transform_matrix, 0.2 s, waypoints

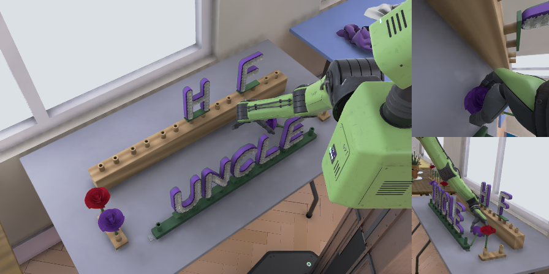R 126 -568 792, -67 14 -73, -9 -99 -11, 64, tips 15 8 125, 21 87 125, 4 86 125, -12 83 122. Base. Camera 414 485 2055, -1 -62 -79, -100 1 1
matrix: 0.741 -0.089 -0.665 0.126 0.007 -0.990 0.141 -0.568 -0.671 -0.109 -0.733 0.792; gripper: 0.064; thumb: 0.015 0.008 0.125; index: 0.021 0.087 0.125; middle: 0.004 0.086 0.125; ring: -0.012 0.083 0.122
base: 0.000 0.000 0.000

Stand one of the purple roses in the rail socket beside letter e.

matrix: 0.743 -0.090 -0.664 0.127 0.008 -0.990 0.143 -0.567 -0.670 -0.112 -0.734 0.799; gripper: 0.049; thumb: 0.015 0.011 0.125; index: 0.021 0.084 0.125; middle: 0.004 0.087 0.125
